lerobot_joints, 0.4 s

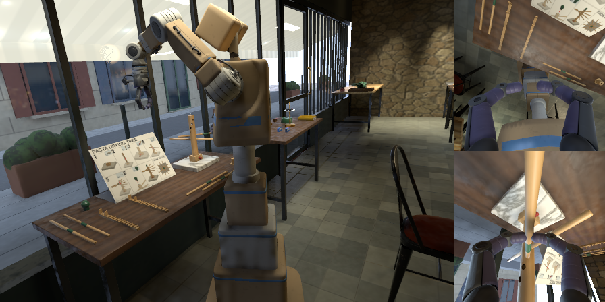R joints 59 107 -89 104 -34 12 -19, 280 -576 197, 44 16 -88, -34 94 0, 6, tips 0 -12 130, 0 11 131. L joints 143 -13 -133 71 -51 65 -93, 405 48 458, 0 0 -100, 0 -100 0, 22, tips 0 20 130, 0 -19 130. Torso joints 586. Base. Camera -133 1147 582, 17 -94 -28, -98 -16 -8
{"right_j1.pos": 59.4, "right_j2.pos": 106.8, "right_j3.pos": -89.0, "right_j4.pos": 103.7, "right_j5.pos": -33.7, "right_j6.pos": 11.6, "right_j7.pos": -19.3, "right_grip.pos": 5, "right_thumb_x.pos": 0.0, "right_thumb_y.pos": -12.2, "right_thumb_z.pos": 129.9, "right_index_x.pos": 0.0, "right_index_y.pos": 10.5, "right_index_z.pos": 130.6, "left_j1.pos": 143.2, "left_j2.pos": -12.6, "left_j3.pos": -132.8, "left_j4.pos": 71.4, "left_j5.pos": -50.9, "left_j6.pos": 65.2, "left_j7.pos": -92.8, "left_grip.pos": 17, "left_thumb_x.pos": 0.0, "left_thumb_y.pos": 19.6, "left_thumb_z.pos": 130.0, "left_index_x.pos": 0.0, "left_index_y.pos": -18.8, "left_index_z.pos": 130.3, "t1.pos": 586.1, "forward.pos": 0.0, "left.pos": 0.0, "turn_left.pos": 0.0}

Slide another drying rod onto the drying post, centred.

{"right_j1.pos": 60.3, "right_j2.pos": 97.1, "right_j3.pos": -82.1, "right_j4.pos": 100.2, "right_j5.pos": -40.7, "right_j6.pos": 7.0, "right_j7.pos": -14.9, "right_grip.pos": 0, "right_thumb_x.pos": 0.0, "right_thumb_y.pos": -6.0, "right_thumb_z.pos": 126.8, "right_index_x.pos": 0.0, "right_index_y.pos": -0.9, "right_index_z.pos": 124.0, "left_j1.pos": 143.2, "left_j2.pos": -12.6, "left_j3.pos": -132.7, "left_j4.pos": 71.5, "left_j5.pos": -51.0, "left_j6.pos": 65.2, "left_j7.pos": -92.7, "left_grip.pos": 17, "left_thumb_x.pos": 0.0, "left_thumb_y.pos": 19.7, "left_thumb_z.pos": 129.5, "left_index_x.pos": 0.0, "left_index_y.pos": -19.2, "left_index_z.pos": 130.3, "t1.pos": 586.1, "forward.pos": 0.2, "left.pos": 0.2, "turn_left.pos": 0.0}
